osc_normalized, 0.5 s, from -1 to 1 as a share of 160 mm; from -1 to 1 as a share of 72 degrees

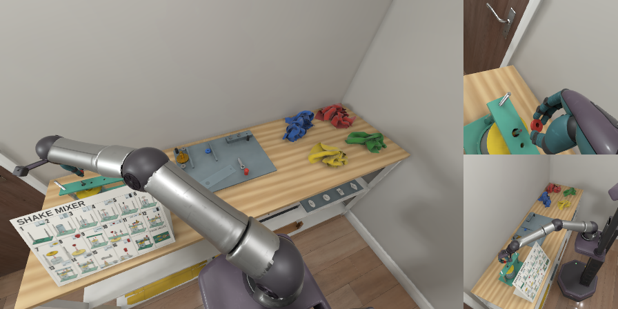R 644 521 227, 0 0 -100, 92 40 0, 17, tips 15 31 124, 24 63 126, 6 62 125, -10 42 56, -22 42 51. Base. Camera 15 128 833, 61 -25 -75, -37 -93 0

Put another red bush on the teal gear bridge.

[0.000, 0.000, 0.000, 0.000, 0.000, 0.000, 0.98, 0.000, 0.000, 0.000, -0.003, -0.007, -0.004, -0.005, 0.006, -0.001, 0.000, 0.000, 0.000, 0.000, 0.000, 0.000, 0.000, 0.000, 0.000]
